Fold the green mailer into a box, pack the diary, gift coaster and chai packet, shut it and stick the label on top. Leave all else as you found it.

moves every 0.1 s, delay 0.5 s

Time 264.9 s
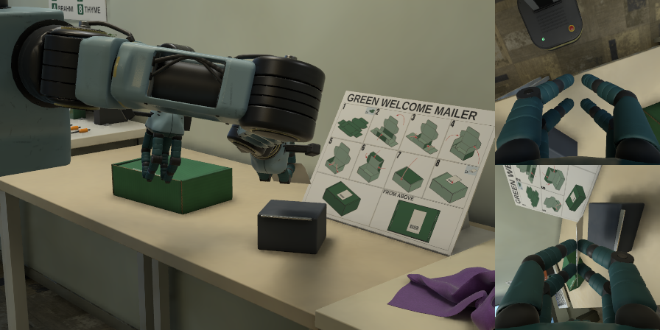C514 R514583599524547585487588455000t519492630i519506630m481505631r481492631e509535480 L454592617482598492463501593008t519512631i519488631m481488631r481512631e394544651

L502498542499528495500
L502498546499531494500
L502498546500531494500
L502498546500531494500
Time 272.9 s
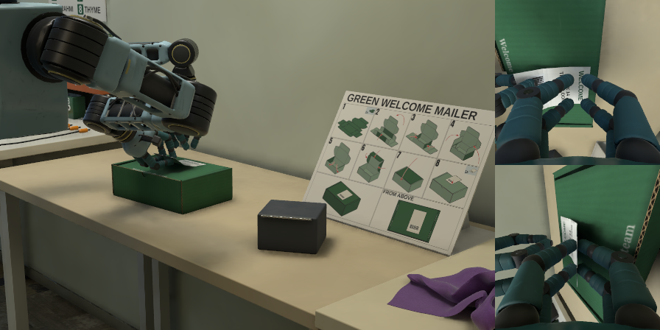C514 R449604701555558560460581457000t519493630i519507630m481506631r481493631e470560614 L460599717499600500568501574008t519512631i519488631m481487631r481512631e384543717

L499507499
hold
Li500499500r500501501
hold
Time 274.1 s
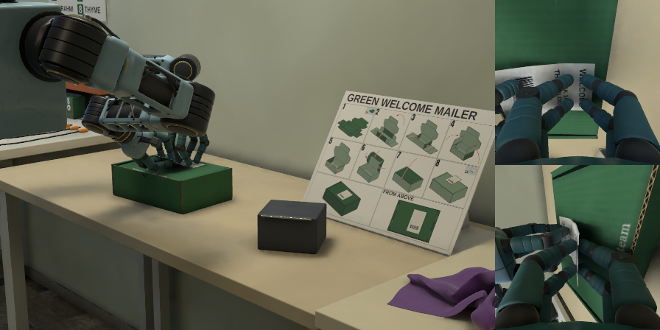C514 R448604701555558560460581457000t519492631i519507630m481506631r481492631e470560614 L462607715500600501568499574008t519512630i519487631m481487631r481512630e385546715

R500499499m500506499 Lr500503502
Ri500501500 Lt500503501
Ri500501500
R499498499m500501500 Lt500503502
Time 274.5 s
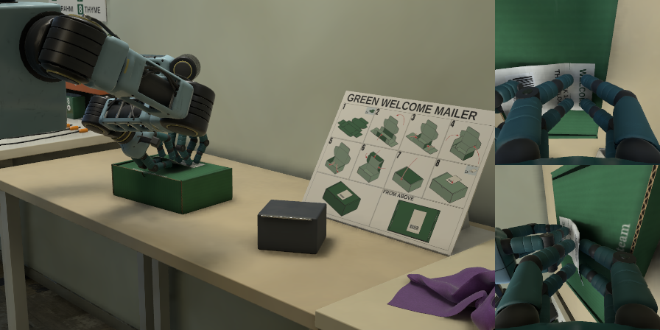C514 R448604701555558560460581457005t519489631i519510630m481510631r481489631e470560614 L461607715500600501568499574008t518512631i519487631m481487631r481512631e385546715

Rm500499500 Lr500504502
R498498498
R497499496m500498500 Lm500500499
R495499495m500498500 Lt501503501
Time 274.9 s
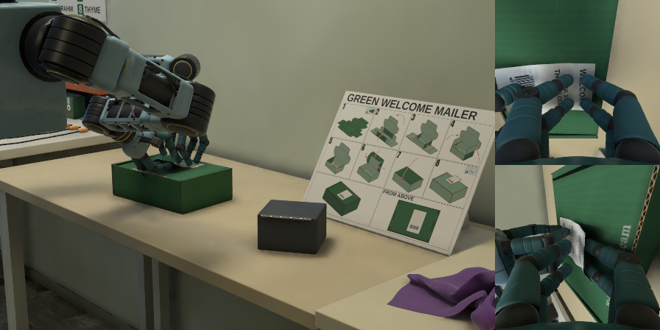C514 R449604701555558560460581457012t519486631i519514631m481518631r481485631e470560614 L461607715500600500568500574009t518512631i519487631m481488631r481512631e385546715

R494499494
R493498492 Lt501504501r500505502
R489497487m500499500
R487493477499500501500
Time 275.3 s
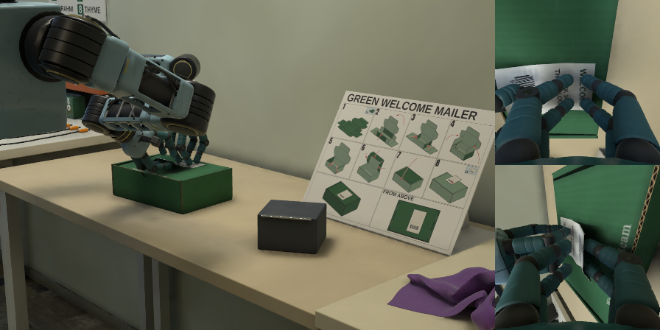C514 R449603701555558560460581457013t519486631i519515631m481518631r481485631e470560614 L461607715500600501568499574009t518512631i519487631m481488632r481512631e385546715

R487487465497500502500
R498484457497500502500 L494506498r500505502
R515484453 L486504497t500504501
R529487453 L479504493r500505502
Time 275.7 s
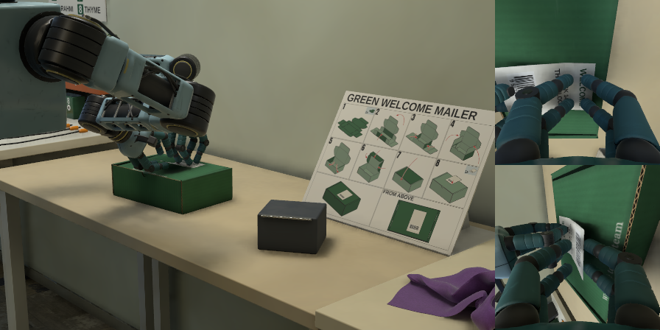C514 R447603699555558560460581457013t519486631i519515631m481516631r481485631e470560613 L461607715500600501568499574009t519512631i519487631m481488631r481512631e385546715

R536489454499501500500 L476504488
R537489454 L476505482r500500501
R538489454 L477505479t500498499
R531491462 L478506478t500497499r500495499
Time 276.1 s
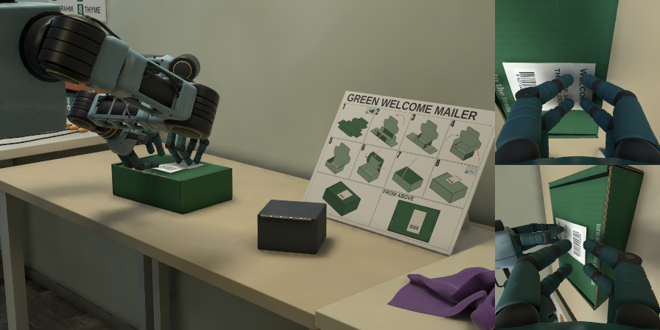C514 R443600689554560559459580455013t519486631i519515631m481515631r481485631e473560610 L461607715501600501568499574009t519513631i519487631m481488631r481512631e385546715

R520494477 L478506477r500493498
L485506477m500499501r500491498
R502499498 L499506477m500498501r500489498
L512505486r500489498
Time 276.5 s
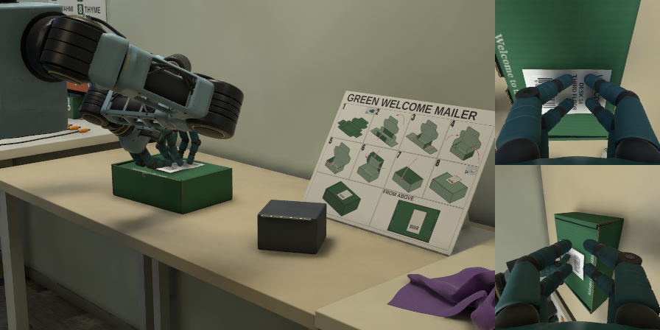C514 R453595673553561558458579455013t519486631i519515631m481515631r481485631e485557595 L455607711501600501568498574013t519516632i519487631m481488631r481519633e378547719

R500500499 L521505501m500498501r500489498
L524504515
L526502525i500501500
L525502529t500502501r500503500
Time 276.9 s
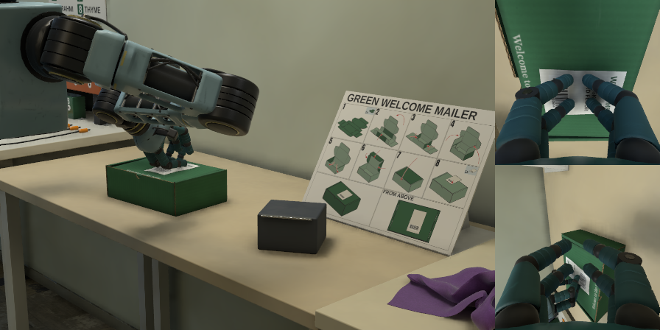C514 R461593663553561558458579455013t519486631i519515631m481515631r481485631e490553583 L449607704501600501567498574010t519513631i519487631m481489630r481520632e374548720

L525502530m500502500r500505501
L520503524t500504502m500503500r500506502
L512503515m500504500r500504501
Lt500501500m500505499
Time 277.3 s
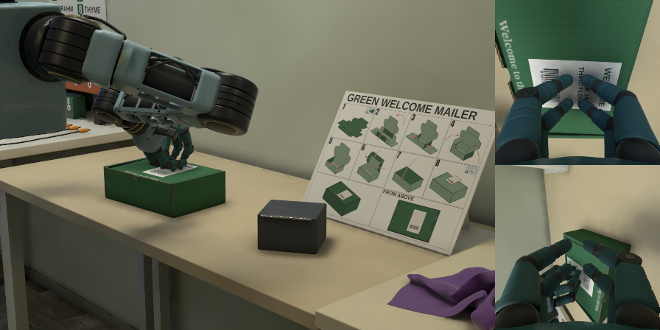C514 R461593663554561558458579455013t519486631i519515631m481515631r481485631e490553583 L454607703499600500568500574008t519511630i519487631m481486631r481508630e380548717

Lt500499500m500506500
Lm500507499
Lt500499500m500508499
hold
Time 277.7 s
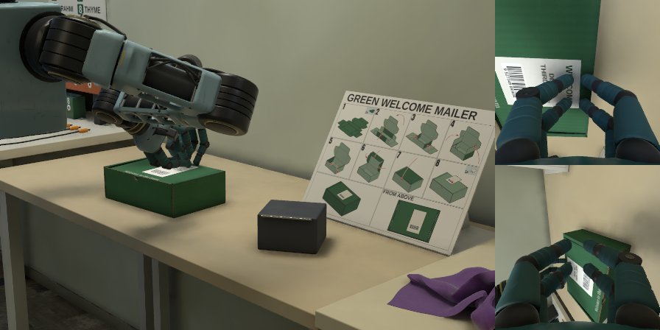C514 R461593663554561558458579455013t519486631i519515631m481515631r481485631e490553583 L463607712499600499568502573009t519513631i519488631m481484632r481511631e387547714

Lm500508498
R501501501
hold
Lm500505499
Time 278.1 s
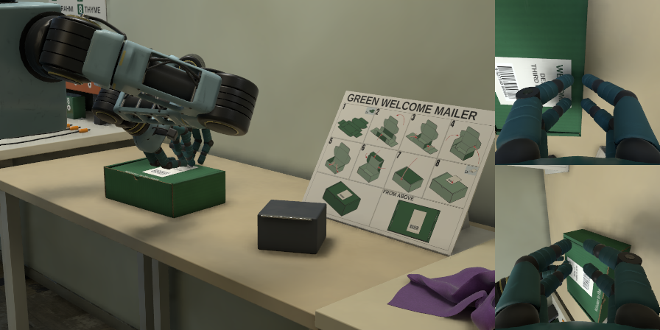C514 R461593663554561558458579455013t519486631i519515631m481515631r481485631e490553583 L464607713499600499568501573009t519513631i519488631m481484632r481513631e388546713

Lm500502500
Lm500497501
Lm500495501
L498501501
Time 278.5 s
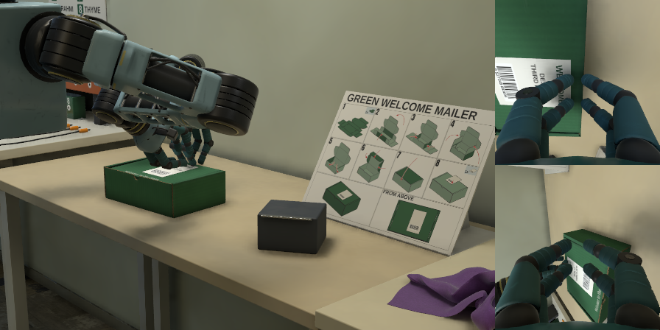C514 R461593663554561558458579455013t519486631i519515631m481515631r481485631e490553583 L464607713499600499568501573009t519512631i519488631m481488631r481513631e388547713

L495494497m500495501
L491487492e491493508
L484486485500501499500
L479491479500501499500m500499500
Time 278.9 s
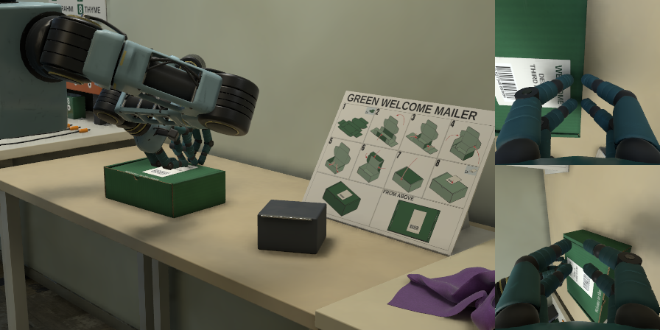C514 R462593663554561558458579455013t519486631i519515631m481515631r481485631e490553583 L464607713499600500568501574009t519512631i519487631m481492630r481513631e388546713

L476498476
L477503477499501499500
L483508483499501500500m500501500
L489511489
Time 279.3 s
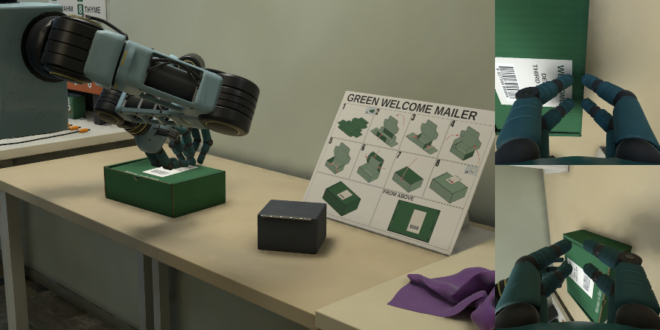C514 R462594664554562558458579455013t519486631i519515631m481515631r481485631e490553583 L463606713499600500568500574009t519512631i519488631m481488631r481513631e387546714

L494513495
L497513497
hold
L498508498
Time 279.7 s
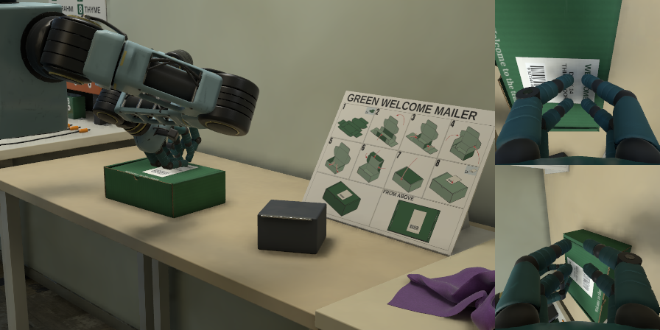C514 R462593663554561558458579455013t519486631i519515631m481515631r481485631e490553583 L456604705501600501568499573009t519512631i519488631m481487631r481513631e380546718

hold
L498506499m500499500
L496498497t500501501
L493491493i500499500r500500501
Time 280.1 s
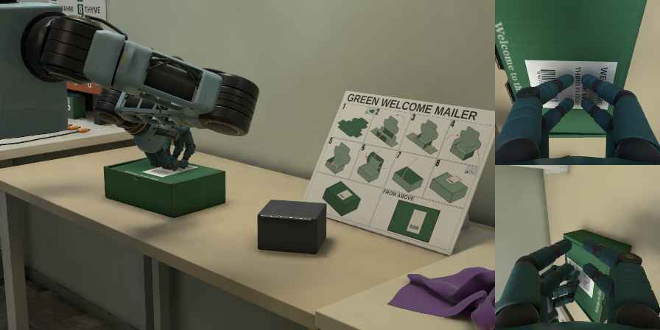C514 R462593663554561558458579455013t519486631i519515631m481515631r481485631e490553583 L454607703501600500569499573008t519512631i519488631m481488631r481512631e378548718

L487489487
L483491482
L484500483
L489508488
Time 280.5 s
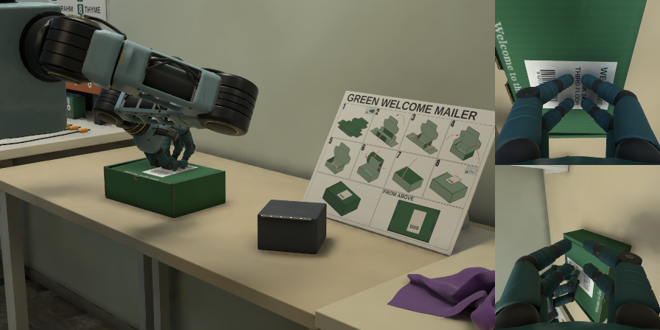C514 R462593663554561558458579455013t519486631i519515631m481515631r481485631e490553583 L454607703501600501569499573008t519512631i519488631m481488631r481513631e378548718

L494513494
L497513497
L498509499
Lr500501500
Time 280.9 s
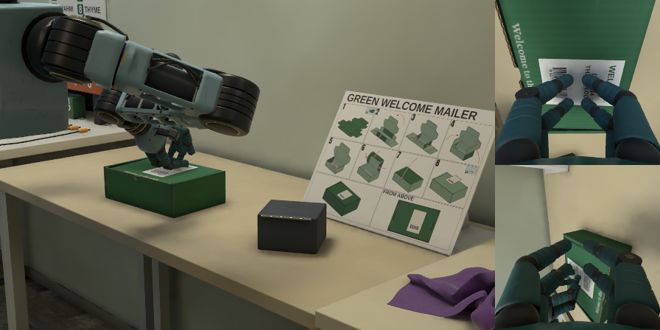C514 R462593664554562558458579455013t519486631i519515631m481515631r481485631e490553583 L450605699501600500569499573010t519513632i519487631m481487631r481513632e376548720

hold
hold
Rt500493500i500507500m500506500r500493500 L496490502t500507500i500494500m500494500r500507500
Rt500485500i500514500m500514500r500485500 L492473507t500520500i500484500m500484500r500520500
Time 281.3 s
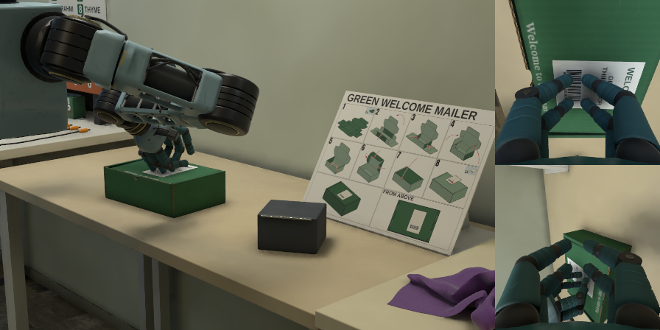C514 R462593663554561558458579455013t519486631i519515631m481515631r481485631e490553583 L448607697501600500569499573009t519512631i519487631m481487631r481512631e374549720

L484462517t500521499m500484500r500521499
L476462526t500511500r500512500
Rt500497500r500496500 L469471533t500502500e467482514
Ri500502500 L467477538t500498500m500498500r500499500
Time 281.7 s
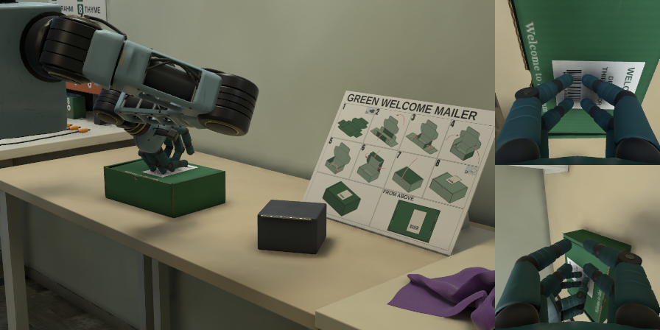C514 R462593663554561558458579455013t519486631i519515631m481515631r481485631e490553583 L448607697501600501569498573009t519512631i519487631m481487631r481512631e374549720

L466481540t500498500
L466482541
L465483541
L465483540
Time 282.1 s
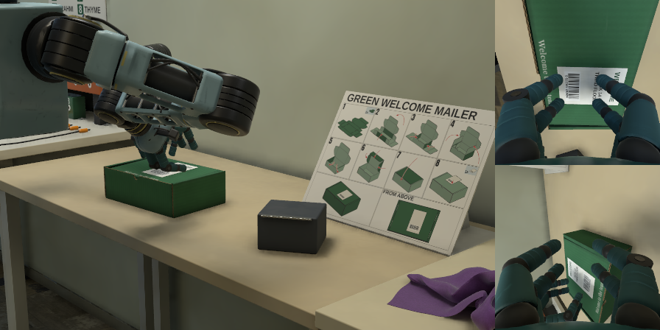C514 R462593664554561558458579455040t519471631i519527631m481528631r481472631e490553583 L444598701501600500569499573043t519532631i519473631m481473631r481530631e369545723

L465484540
L467484538
L477489526
L488494513
